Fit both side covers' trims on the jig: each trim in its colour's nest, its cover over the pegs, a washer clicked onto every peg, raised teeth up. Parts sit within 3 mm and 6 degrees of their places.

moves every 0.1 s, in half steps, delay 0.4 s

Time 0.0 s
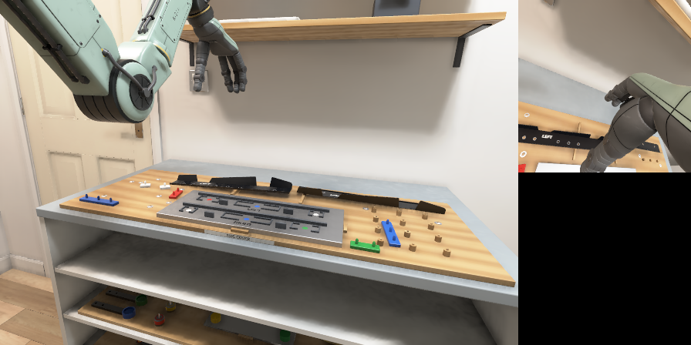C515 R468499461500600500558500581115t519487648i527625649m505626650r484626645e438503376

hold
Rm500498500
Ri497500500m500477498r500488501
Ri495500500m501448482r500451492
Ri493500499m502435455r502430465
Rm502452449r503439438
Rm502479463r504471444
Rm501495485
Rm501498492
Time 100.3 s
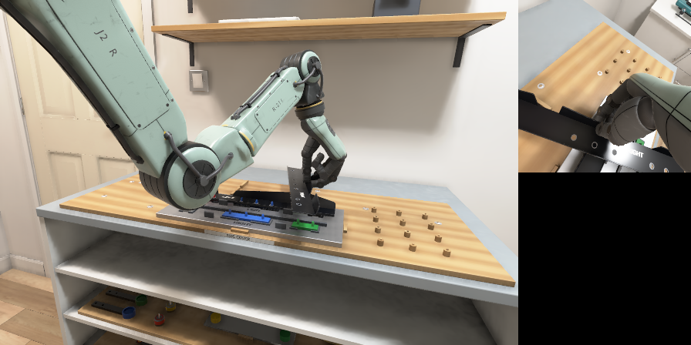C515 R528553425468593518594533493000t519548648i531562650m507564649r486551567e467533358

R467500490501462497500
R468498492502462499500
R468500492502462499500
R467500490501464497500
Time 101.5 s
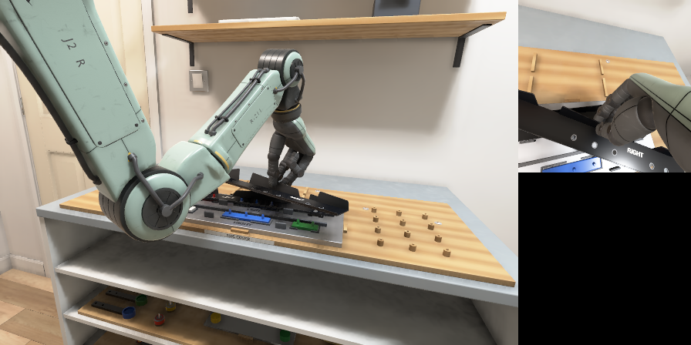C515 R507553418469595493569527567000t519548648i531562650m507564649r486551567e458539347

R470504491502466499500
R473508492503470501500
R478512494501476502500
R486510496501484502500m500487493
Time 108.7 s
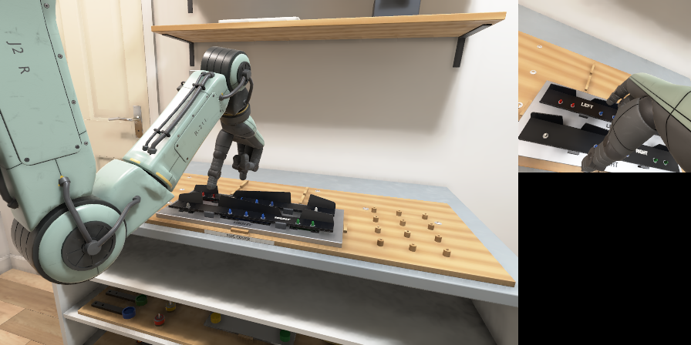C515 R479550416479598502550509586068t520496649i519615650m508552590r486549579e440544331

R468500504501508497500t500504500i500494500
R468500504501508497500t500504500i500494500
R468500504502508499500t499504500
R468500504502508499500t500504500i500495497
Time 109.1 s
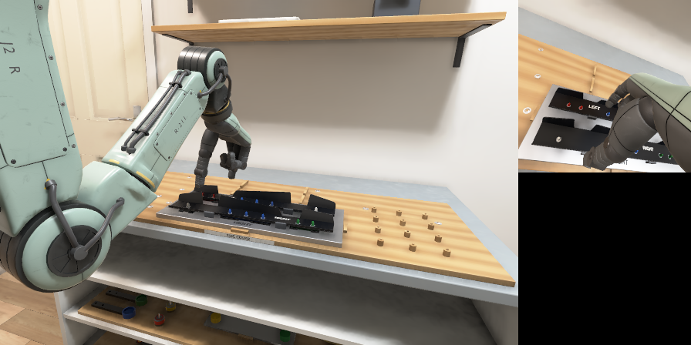C515 R473550416481598503555508583061t520501649i519609650m508552590r486549579e437545328

R470500503501508497500t500504500i500494494
R470500503501508497500t500504500i500494492
R468500504501508497500t499504500i500496492
R466500505501506497500t500504499i501496492
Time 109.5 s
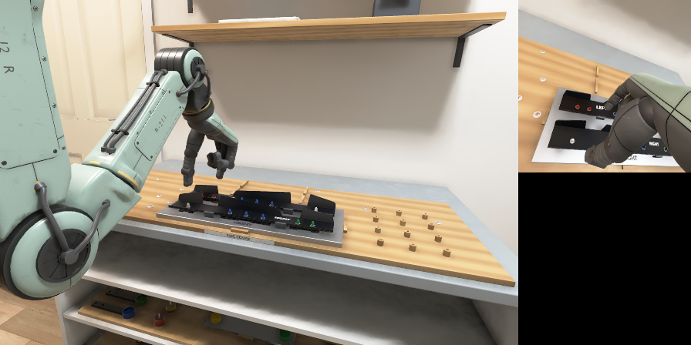C515 R466550417483598505561506579053t519505649i520602649m508552590r486549579e435545324

R468500504499506498500t500504496i501496492
R468500504499508498500t501505493i502496492
R468500504501508497500t500505492i501496494
R468500504501508497500t500504492i501496497
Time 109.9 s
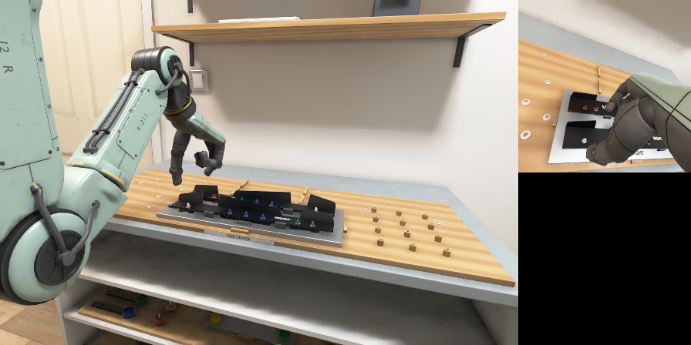C515 R459550418486599506565504576044t519510649i520594639m508552590r486549579e434545322

R468502504501508497500t501504491i501496499
R468506504500506500500t501504492i501495500
R470512503500506500500t502504492i501495500
R472514504499506498500t501505494i500495500
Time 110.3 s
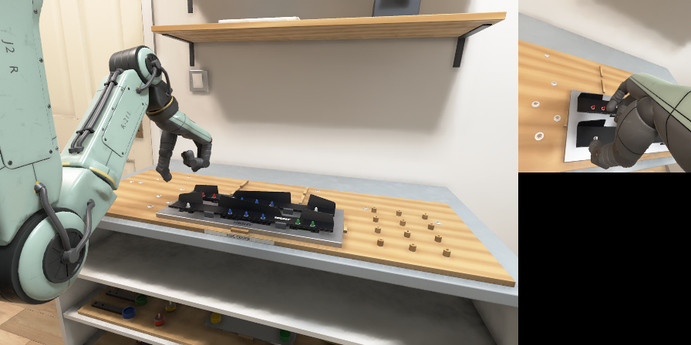C515 R451550419489599508571502571034t520517639i522588631m508552590r486549579e435545322

R474516503499504498500t501504497i500495500
R474518503t500504499i500495500
R477522504500502500500i500495500
R480524502t500504500i500495500
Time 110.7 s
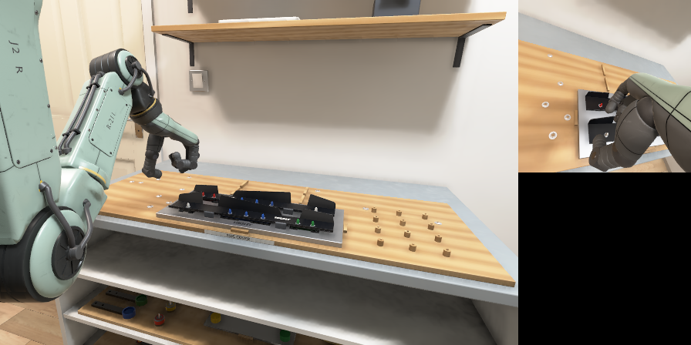C515 R445553420491599508574501568026t522522630i523583631m508552590r486549579e435545321

R480526502500502500500t501505500i501495500
R480524502t501505500i501495500
R480524502t500505500i500495500
R480524502500502500500t500505500i501495500
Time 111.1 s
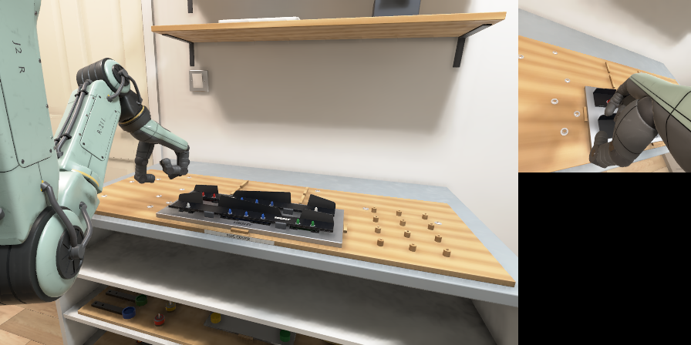C515 R440557421492599508575501566019t522527629i523577631m508552589r486549579e435545320

R479524503t500505500i501495500
R481524503t500505500i501495500
R481524503t500505500i500495500
R483522502502502499500t500504500i500495500
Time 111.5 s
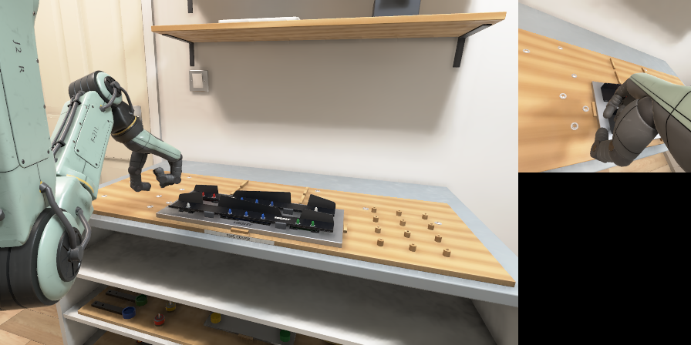C515 R435563421492599508576501565010t522533629i524571631m508552589r486549579e436545318

R491512500t500504500i500496500
R497504499t500505500
Rt500505500
Rt500506499
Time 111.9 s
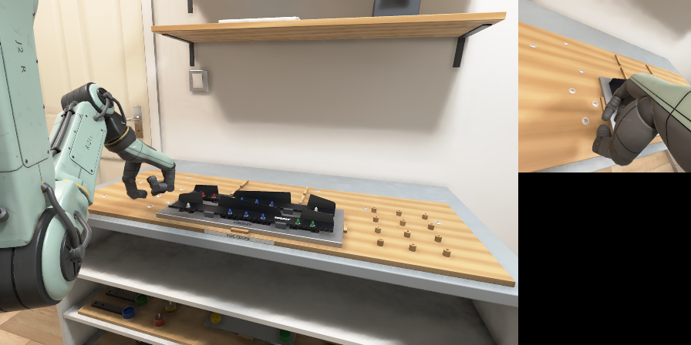C515 R431568422493599509576500564000t523539629i525564631m508552589r486549579e436545317

Rt500502499i500505499
Rt500497500i499509500
Rt500492500i499511500
Rt500490500i499511500
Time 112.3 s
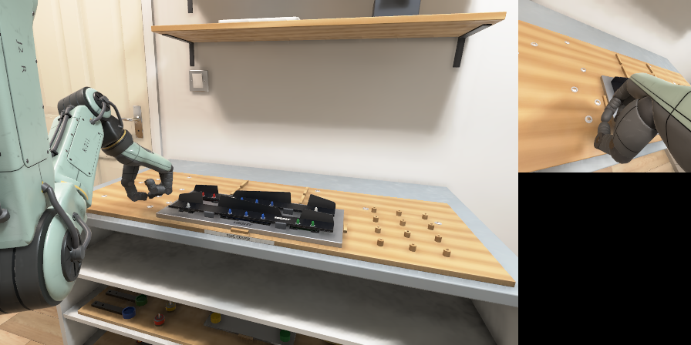C515 R431569422493599509576500564000t523544629i525563631m508552589r486549579e437545317

Ri499507500
Ri499504500
hold
hold
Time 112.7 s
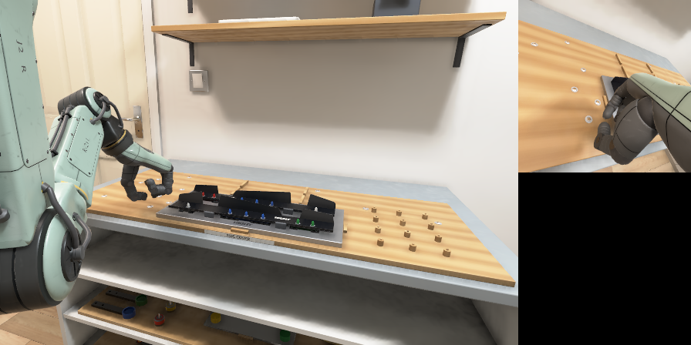C515 R431569422493599509576500564006t522539629i524574631m508552589r486549579e437545317

R499500503
R495510512
R492520523
R491528525498500501500
R493530524
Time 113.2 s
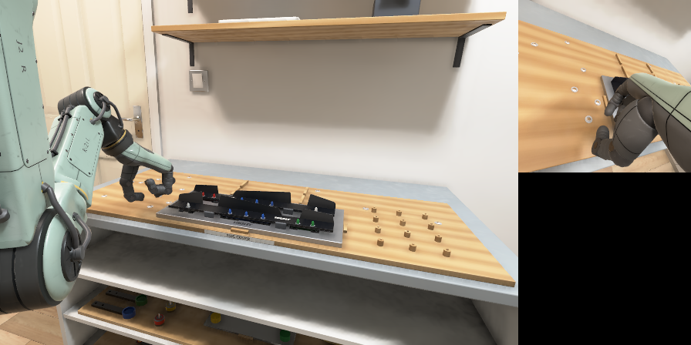C515 R431569422493599509576500564011t522535629i523578631m508552589r486549579e436545317

R496528514
R497522504
hold
R499504498
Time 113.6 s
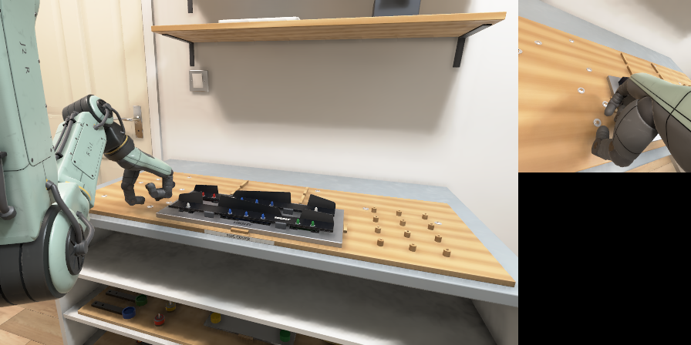C515 R429575427492599508576501565011t522535629i523578631m508552589r486549579e435545321

hold
hold
Rt500503500i500497500
Rt500505500i501495500
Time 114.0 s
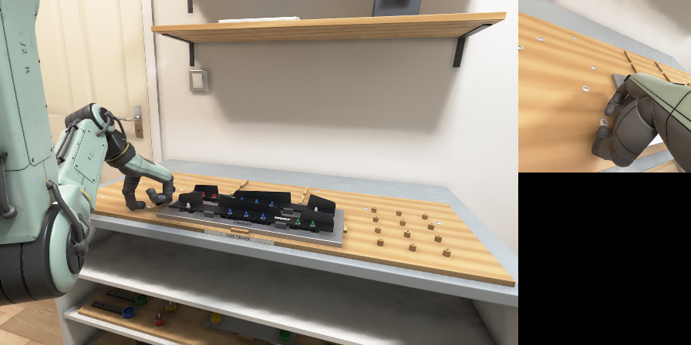C515 R429577428492599508576501564011t522535628i523578630m508552589r486549579e436545321

R500502500
Ri501496500
Ri500496500
Ri500496500
Rt500501500i500496500
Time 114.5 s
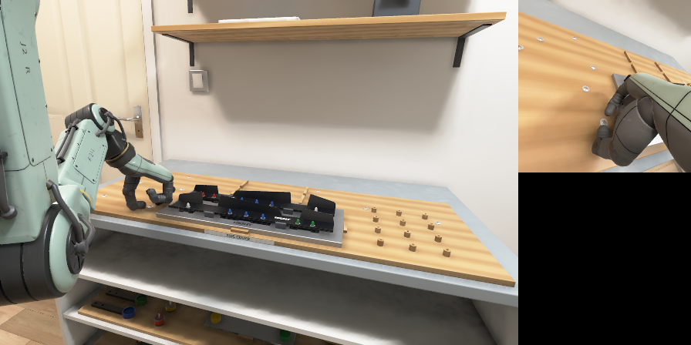C515 R429577428492599508576501564007t522538628i524575630m508552589r486549579e436545321

Rt500503500i501496500
Ri501496500
Rt500504500i501496500
Rt500501499i500499499m500500499r500500499
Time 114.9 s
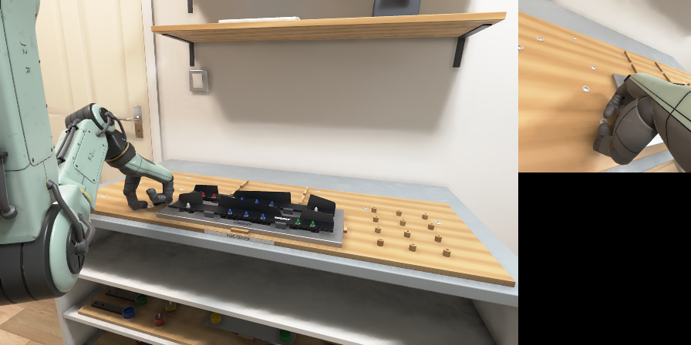C515 R429577428492599508576501564003t522540628i524571630m508552589r486549579e435545321

Rm500500497r500500498
R500498500r500500497
R500492500m500500497r500500497
R500484500
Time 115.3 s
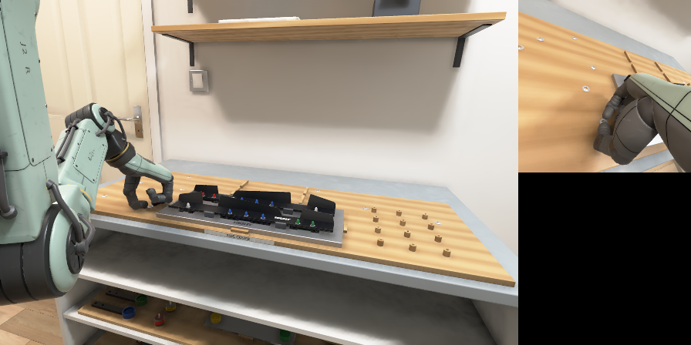C515 R429576428492599508576501564001t522541629i525569631m508552589r486549579e435545321

R500480500
R500470500
R505460497
R527454487500508500500
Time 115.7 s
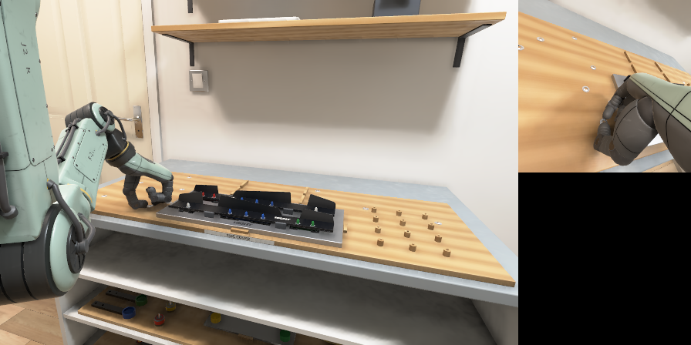C515 R429576427492599508576501565001t522541628i525569630m508552586r486549576e435545321

R555456475500516500500
R577472462497522499500
R592492456497526499500
R598500454497528499500
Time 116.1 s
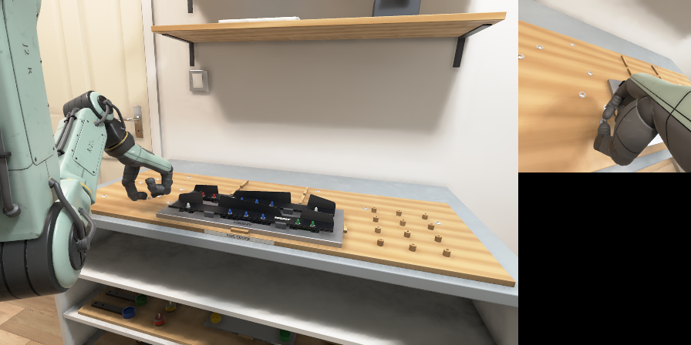C515 R431567426492599509578501563001t522541628i525569630m508552585r486549576e435545323

R597502452497528499500
R598502454497528499500
R598502454497528499500
R592500456497528499500
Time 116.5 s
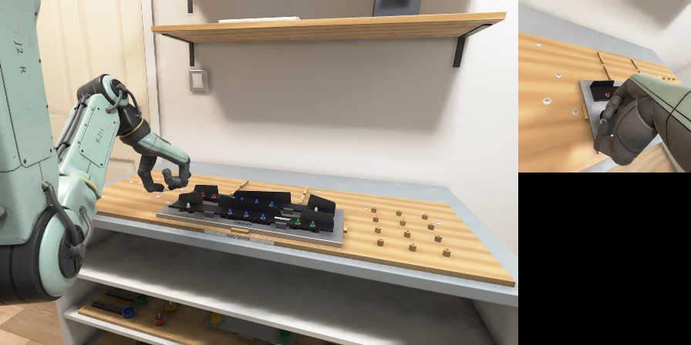C515 R448563419493599509587502550001t522541628i525569630m508552585r486549576e435545318

R583500459496524497500
R563502470496518497500
R541502480499514498500
R522502490
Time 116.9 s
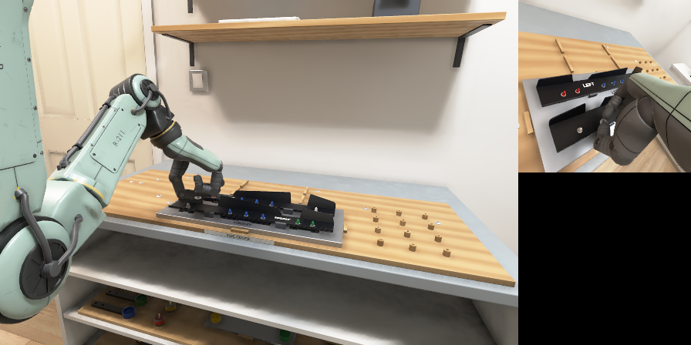C515 R469563408494599509595504531001t522541628i525569630m508552585r486549576e433544314

hold
hold
hold
R501508511
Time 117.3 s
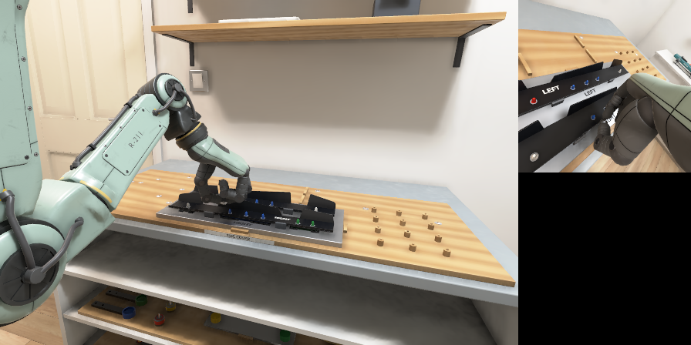C515 R481563402495600508598504518001t522541628i525569630m508552585r486549576e432544315

R504516520499500498500
R507520526
R507522526
R503520514
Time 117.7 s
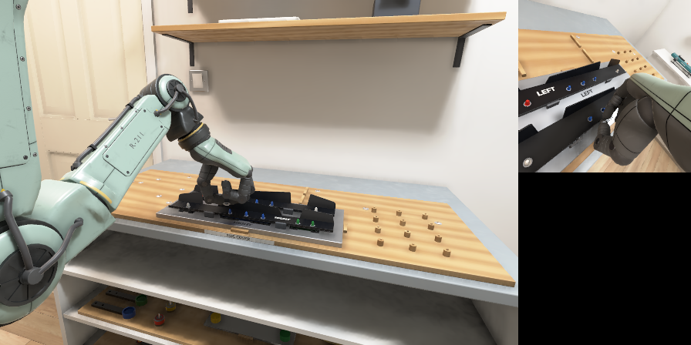C515 R482564403495600508598503518001t522541628i525569630m508552585r486549576e432544315

R500514504
R500512500
R500512500
hold
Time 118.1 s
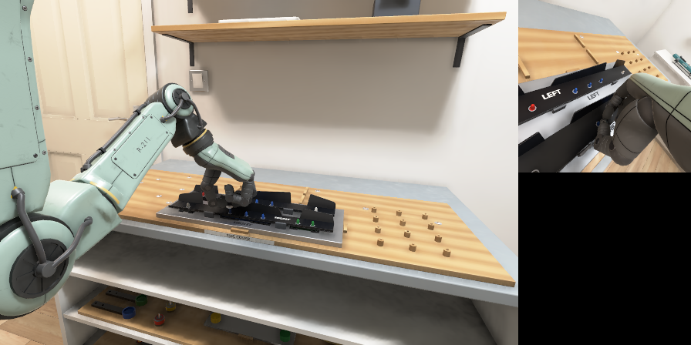C515 R483568408496600507598503518001t522541628i525569630m508552585r486549576e433545318

R500502500
hold
hold
Rt500501500i500499500m500500499
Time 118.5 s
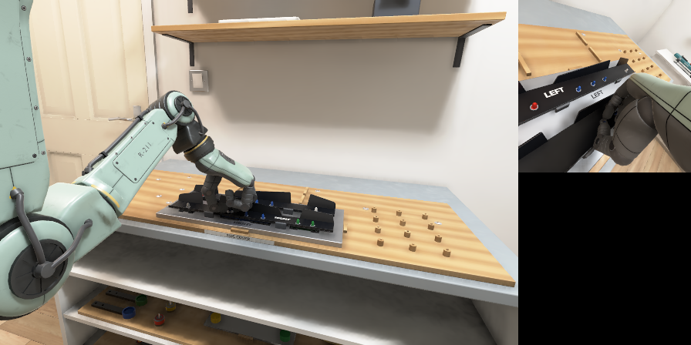C515 R483571408496600508598503518001t522541628i525569630m508552585r486549576e433545317

Rt499500500i500499500m500500501
Rt500499500i500501500m500500501
Rm500500501
Rt501498500i500503500
Rt500496500i499505500r500500501
hold
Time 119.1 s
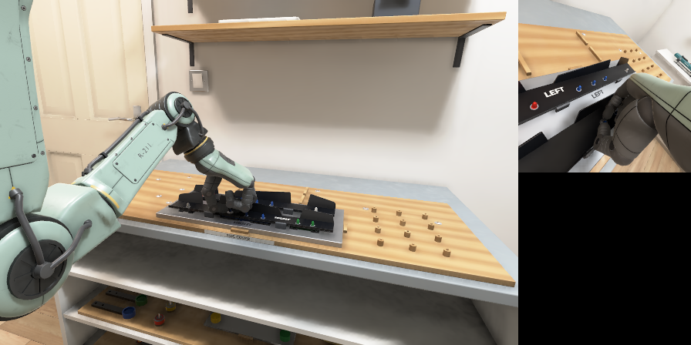C515 R483571408496600508598503518002t522540628i525569630m508552586r486549576e433545317

Rm500500501
Rr500500501
hold
R500498500497500499500
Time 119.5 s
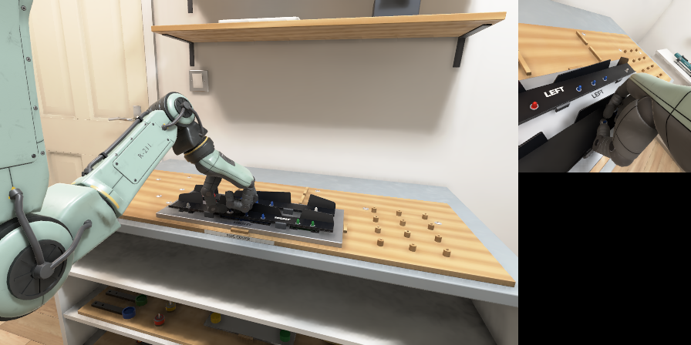C515 R483571408496600508598503518008t522537628i524575630m508552586r486549576e433545317

R502492499491500500500
R502490499489500501500
Rm500500501r500500501
Rt500501500m500500502r500500502
Ri500501500
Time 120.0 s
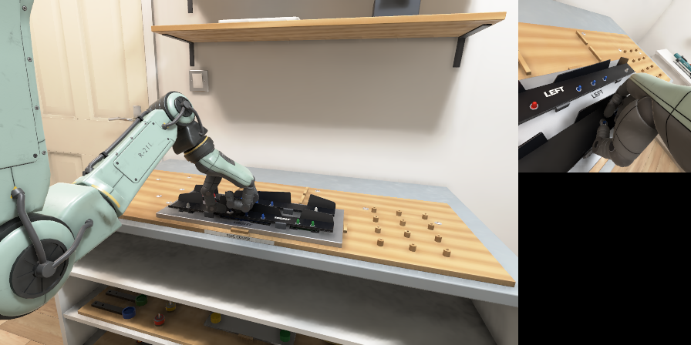C515 R483570408496600505598503518008t522536628i524575630m508552587r486549577e433545319

hold
R498500501t500503500i500497500m500500501r500500501
R496498500t500504500i500495500
hold
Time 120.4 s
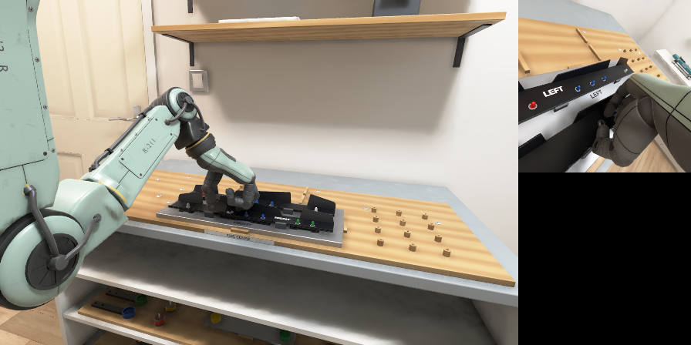C515 R483569407496600502598504518008t522537628i524575630m508552588r486549579e434545321

Ri501495500
R500502500t500502500
R500504500
R500506500t500503500i500499500
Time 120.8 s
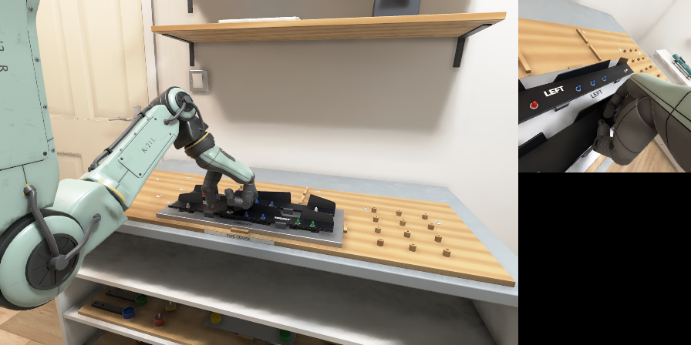C515 R482569408496600502598504518002t522540628i524571630m508552589r486549580e434545321

R500512500t500500499i500499500
R500516500t500502499i500496499m500500498r500500498
R499520498t500502501i500500501m499500500r500500501
R497526499t500502500i500500501r500500499
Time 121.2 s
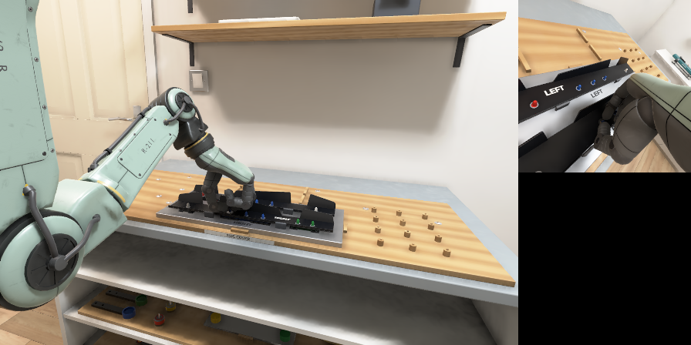C515 R482570408496600502598504518000t522542628i525568630m508552589r486549580e434545320

R497534499t501505499i501497500m500500498r500500498
R499536498t501507498i501495499m500500496r500500496
R499538498t501507499
R497540499m500500496r500500497
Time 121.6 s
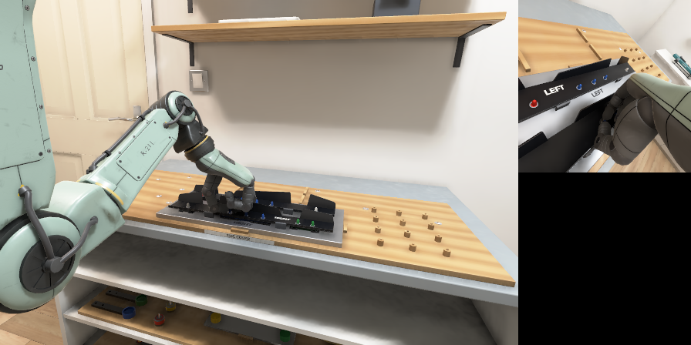C515 R483571408496600503598503518000t522543627i525568629m508552589r486549579e434545319

R497538499i500496501m500500496r500500497
hold
Rm500500496r500501497
hold
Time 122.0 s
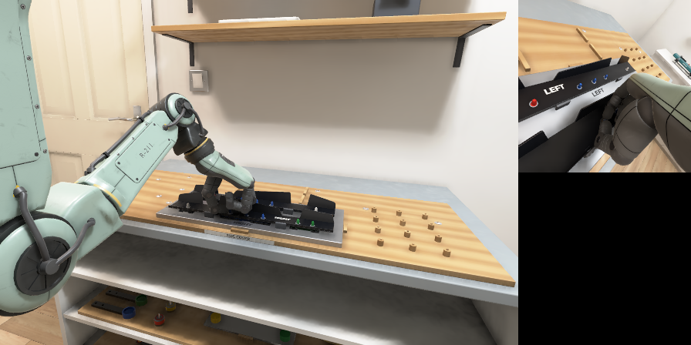C515 R483572408496600504598503518000t522544625i526567627m508552584r486549575e433545319

Rm500500496r500501497
hold
R497536499t501505501m500501498r500501497
R497526499t501503502i500499502m500500501r500500501
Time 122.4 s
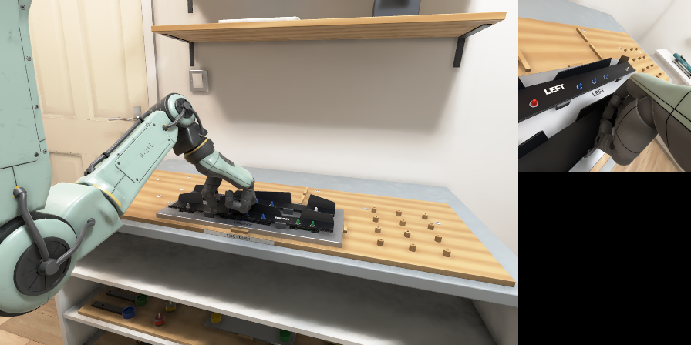C515 R483572408496600504598503518000t522544625i526566627m508552579r486550571e433545319

R497514499t501497503i499505503m500500507r500499506
R497504499t500493504i498509504m500501509r500497508
R499494498t500492504i498510504m500501509r500498508
R501484493t500492504i498510504m500500506r500500505
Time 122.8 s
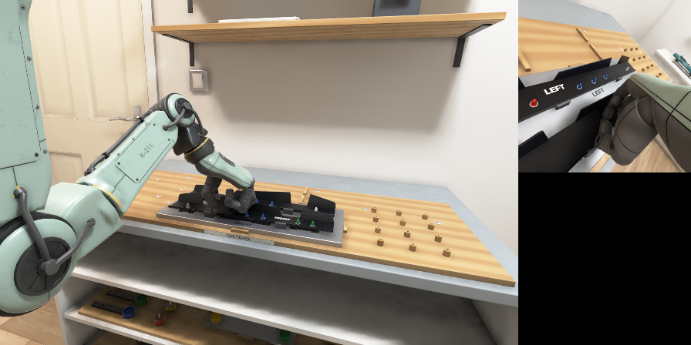C515 R483572408496600504598503518000t522544625i526567627m508553578r486550570e434545319

R503476489t500494502m500499504
R502482492t499497500i499501500
Rt500500499i500499499
R500500500t500502499i500498499
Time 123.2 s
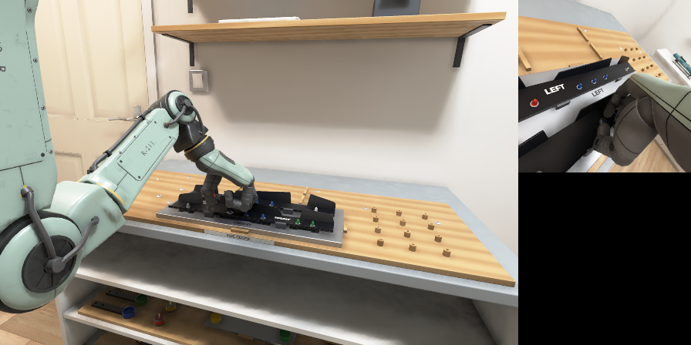C515 R483569407496600502598504518010t523536629i524577631m508553588r487548579e434545320

hold
R500498500
R498484501t500504500i501496500
R495470503t500503500i501495500
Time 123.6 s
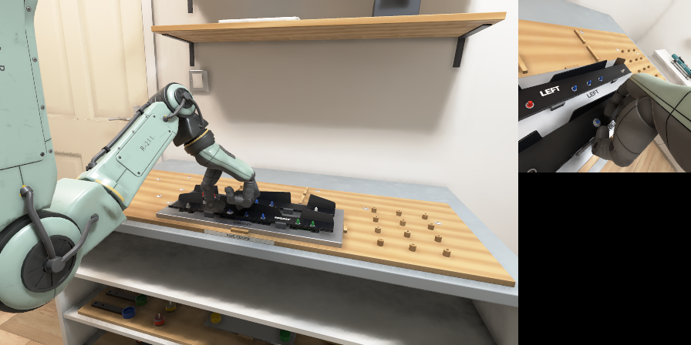C515 R483568406496600502598504518010t522536629i523577630m508552590r487548580e434545320

R471470518502498499500t500503500
R444478535503496501500t500502500i500495500
R427490546503496501500i500495500
R417498552504494500500t500502500i500495500
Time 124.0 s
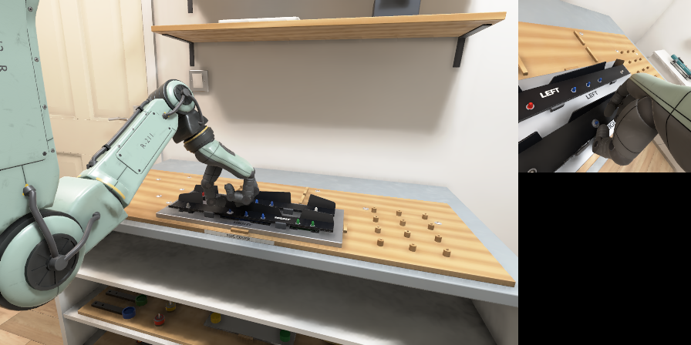C515 R482564406496600502598504518005t522539629i524574631m508552590r487548580e434545322

R413500554504494500500t500504500i501495500
R415502553503494501500t500504500i501495500
R415500553504494500500t500504500i501495500
R413500554505494502500t500504500i500497500
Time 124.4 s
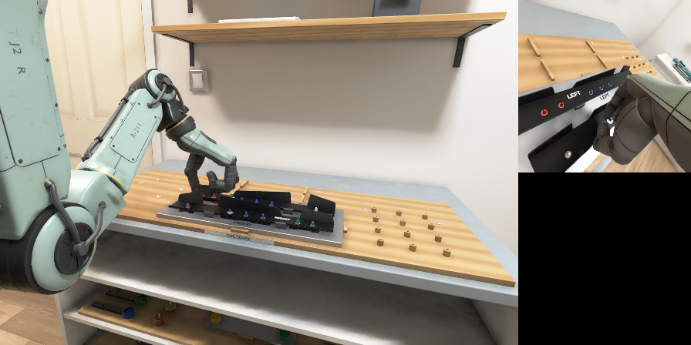C515 R465561417497600505598502522000t522541629i525568631m508552590r487548580e435545327

R413502554504494503500t500504500
R415504553503494501500t500505500
R424516548504494500500t500501499i500499499
R436530542504494503500i500498499m500500498r500500499
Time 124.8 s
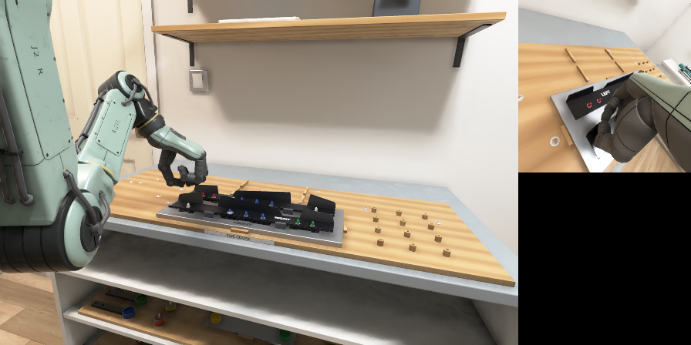C515 R448561428497600508597501526000t522545629i525563631m508552590r487548580e433544336

R456534528504496503500t500500499r500500498
R473528517t500501499m500500497
R488518507r500500498
hold
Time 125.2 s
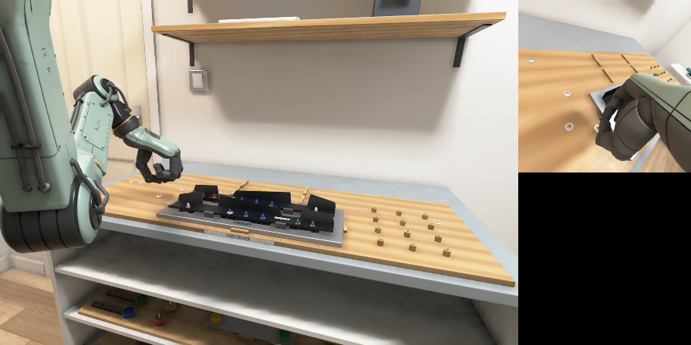C515 R431565438497599510596500530000t522547629i525563631m508552589r487549579e428543344

hold
hold
Rt500501500i500500499
Rt500496500i499506500m500500501r500500501
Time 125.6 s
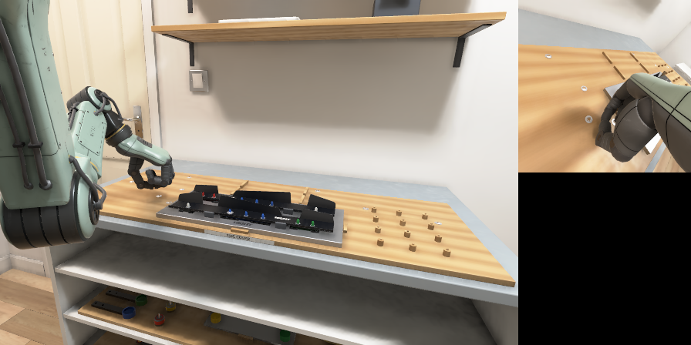C515 R428569441497599511595500530000t522546629i525562631m508552587r487549577e427542345

Rt500491500i498513500m500500502r500500502
Rt500488501i498514500m500500503r500500503
Rt500491500
hold
hold
